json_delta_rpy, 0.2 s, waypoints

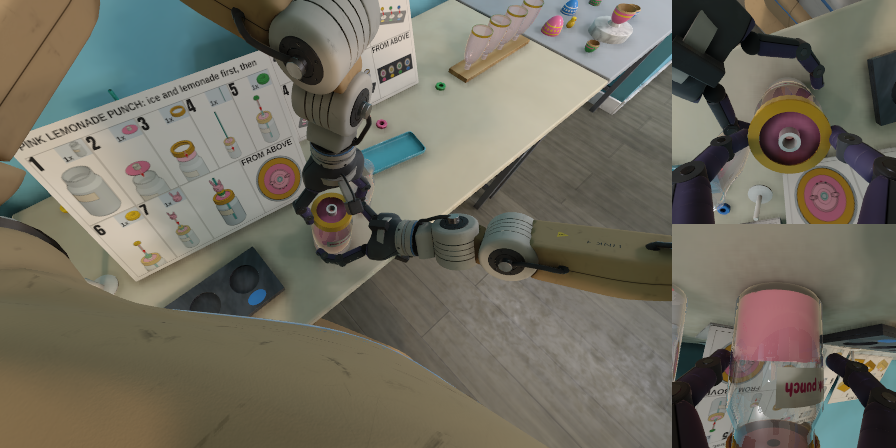R 320 126 58, 0 87 -50, -100 0 0, 87, tips 0 -56 146, 0 47 147. L 330 125 133, 1 0 -100, -70 71 0, 66, tips 0 47 146, 0 -36 146. Base. Camera 82 24 581, 44 17 -88, 37 -93 0

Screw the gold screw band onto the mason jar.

{"right": {"position": {"x": 0.1, "y": -0.1, "z": 0.0}, "grip": 0.65, "thumb": {"thumb_x": 0.0, "thumb_y": 0.4, "thumb_z": 0.3}, "index": {"index_x": 0.0, "index_y": -5.0, "index_z": 0.0}}, "left": {"position": {"x": 0.3, "y": -0.1, "z": -0.5}, "grip": 0.41, "thumb": {"thumb_x": 0.0, "thumb_y": -30.7, "thumb_z": -5.9}, "index": {"index_x": 0.0, "index_y": 42.0, "index_z": -15.9}}}
